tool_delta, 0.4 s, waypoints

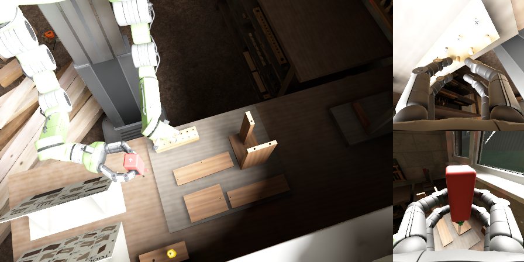R -214 910 266, 97 17 -17, -17 0 -99, 35, tips 19 -23 145, 18 28 146, -18 28 146, -18 -23 145. L -151 1317 537, 16 94 31, -89 0 45, 21, tips 19 18 146, 18 -19 147, -18 -19 146, -18 19 146. Base. Camera 2208, -2 92 38, 100 2 0

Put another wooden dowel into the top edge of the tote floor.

R501500500500500500485t499538479i499446466m499446466r499549468 L500500500500500500484t500491500i500508500m500509500r500493500 B500500500
